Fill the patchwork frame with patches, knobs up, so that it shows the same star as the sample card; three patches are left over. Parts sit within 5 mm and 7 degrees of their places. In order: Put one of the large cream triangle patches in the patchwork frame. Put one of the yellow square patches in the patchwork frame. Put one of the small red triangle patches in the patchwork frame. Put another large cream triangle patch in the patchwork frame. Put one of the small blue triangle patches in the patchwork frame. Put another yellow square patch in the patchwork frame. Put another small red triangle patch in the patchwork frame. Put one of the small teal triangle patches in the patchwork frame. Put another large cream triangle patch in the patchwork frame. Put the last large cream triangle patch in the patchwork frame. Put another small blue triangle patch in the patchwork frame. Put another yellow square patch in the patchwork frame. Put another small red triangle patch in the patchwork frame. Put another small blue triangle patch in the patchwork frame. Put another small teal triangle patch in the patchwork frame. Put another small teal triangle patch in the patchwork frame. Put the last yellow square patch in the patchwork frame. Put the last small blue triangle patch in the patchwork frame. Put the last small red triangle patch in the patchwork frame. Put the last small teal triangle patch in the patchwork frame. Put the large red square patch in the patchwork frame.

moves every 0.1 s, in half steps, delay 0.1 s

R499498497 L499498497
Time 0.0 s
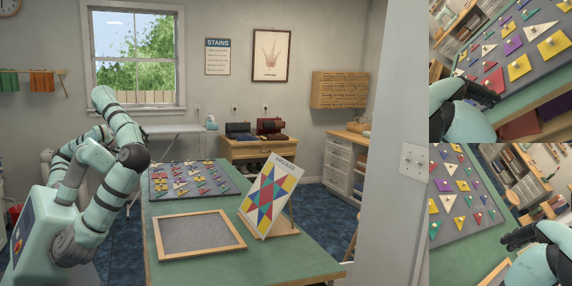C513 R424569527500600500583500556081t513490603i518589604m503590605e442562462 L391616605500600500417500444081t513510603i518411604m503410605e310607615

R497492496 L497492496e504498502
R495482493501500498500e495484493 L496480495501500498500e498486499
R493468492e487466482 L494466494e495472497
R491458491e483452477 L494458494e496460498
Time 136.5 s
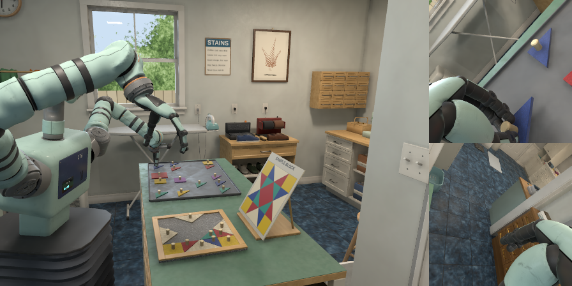C513 R473541414500600500591500458081t513490603i518589604m503590605e392524386 L418628661500600500527500404007t513472604i520452605m506453605e364543626

L498462499500500500500
L498486499
hold
hold
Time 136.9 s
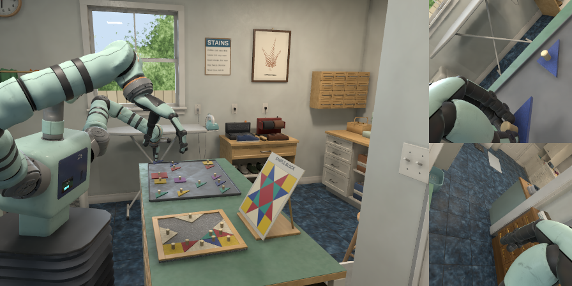C513 R472541414500600500591500458081t513490603i518589604m503590605e392524386 L418622661500600500527500404006t513472605i520452605m506453605e360542625

L515490492500506500500
L535484479500514500500
L563480460500526500500
L589480444500536500500
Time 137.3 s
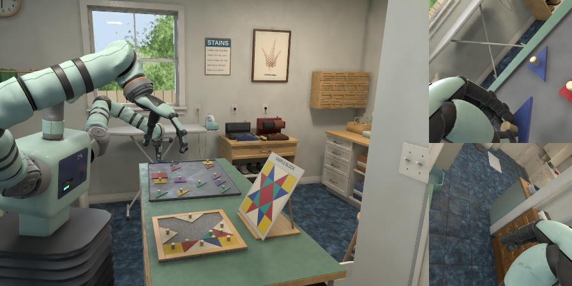C513 R472541414500600500591500458081t513490603i518589604m503590605e392524386 L424620658500600500519500402006t513472605i520452605m506453605e361542626

L600488433500542500500
L604494427501546498500
L602496425501548498500
L599496420500548500500
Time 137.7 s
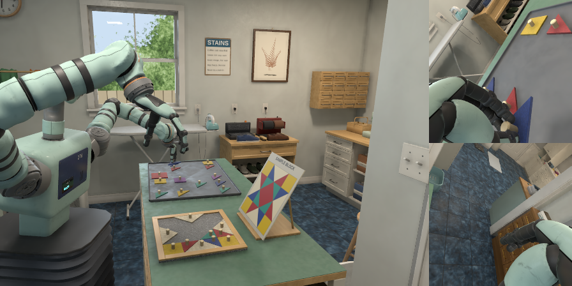C513 R473541414500600500591500459081t513490603i518589604m503590605e392524386 L447618643499600501486501401006t513472605i520452605m506453605e373546628

L595496415500550500500
L590498409501552498500
L585498406501554498500
L582496401498556499500
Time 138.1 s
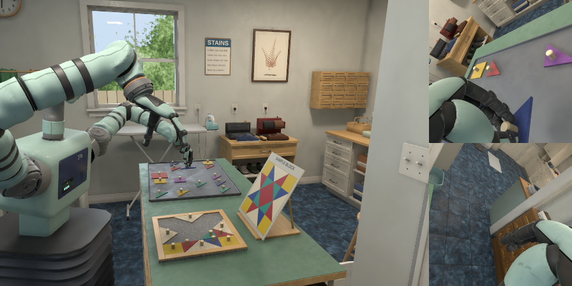C513 R472541414500600500591500458081t513490603i518589604m503590605e392524386 L468618624499600502450501414006t513472605i520452605m506453605e388551629

L575496395498558499500e566512486
L568496392501558498500e566508481
L559496388501560498500e562514480
L552498382499560498500
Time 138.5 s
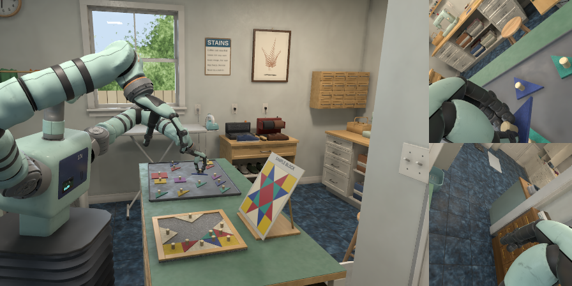C513 R473541414500600500591500458081t513490603i518589604m503590605e392524386 L485618601499600502418500443006t513472605i520452605m506453605e403554626

L542496379499560498500
L533496376498562499500
L523498374500562500500
L513498373501560498500
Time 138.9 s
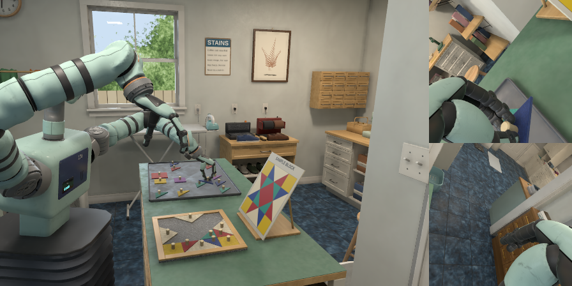C513 R472541414500600500591500458081t513490603i518589604m503590605e392524386 L494618574500600503401500487006t513472605i520452605m506453605e416558621

L503498372499560498500
L495498372498560499500
L486496371498558499500e550510456
L478496371498556499500
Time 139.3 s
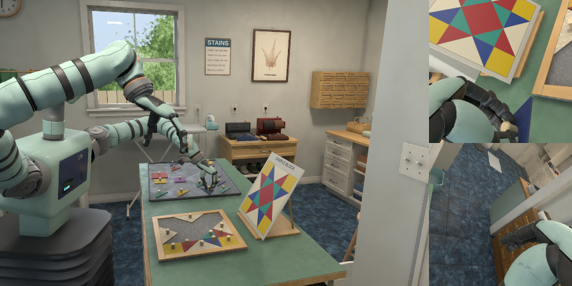C513 R472541414500600500591500458081t513490603i518589604m503590605e392524386 L495618545501600503405500532006t513472605i520452605m506453605e427562613

L471498373500554500500
L466498376498552499500
L458498378498550499500
L453498381498550499500
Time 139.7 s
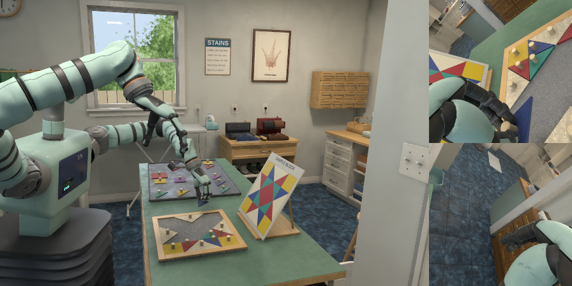C513 R472541414500600500591500458081t513490603i518589604m503590605e392524386 L488618517502600502426501567006t513472605i520452605m506453605e438564601

L448498381498548499500
L445500385498546499500
L443514392498544499500
L446528404498538499500
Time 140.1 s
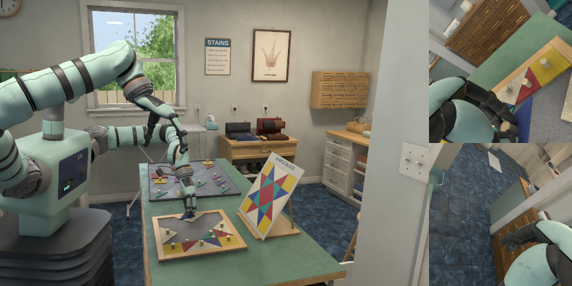C513 R472541414500600500591500458081t513490603i518589604m503590605e392524386 L477619491503600501454501589006t513472605i520452605m506453605e447568585

L459532432498526499500
L474526461498516499500
L485514485
L496502499500502500500
